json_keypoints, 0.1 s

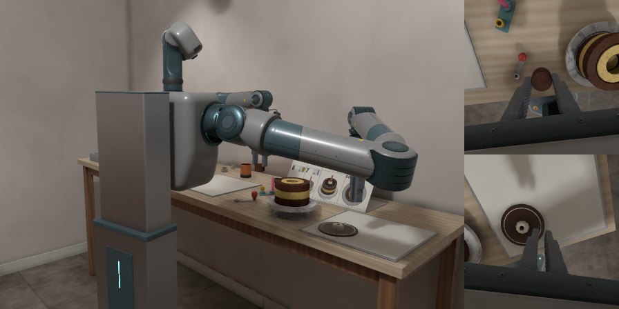R 370 -506 133, 0 1 -100, -64 -77 -1, 12. L 486 -72 181, 0 1 -100, -19 -98 -1, 41. Base. Camera -853 -869 475, 81 57 -17, 57 -82 1
{"right": {"points": [370.6, -506.7, 253.4, 380.6, -493.2, 133.5, 359.8, -517.9, 133.3]}, "left": {"points": [485.9, -72.6, 300.9, 479.9, -101.6, 180.8, 491.2, -42.1, 181.1]}, "base": [0.0, 0.0, 0.000]}

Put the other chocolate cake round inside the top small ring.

{"right": {"points": [370.6, -505.9, 251.2, 380.4, -493.5, 131.2, 359.6, -518.2, 131.3]}, "left": {"points": [472.2, -137.0, 311.0, 466.5, -166.7, 191.0, 477.9, -107.3, 191.0]}, "base": [-0.1, 0.0, 0.000]}
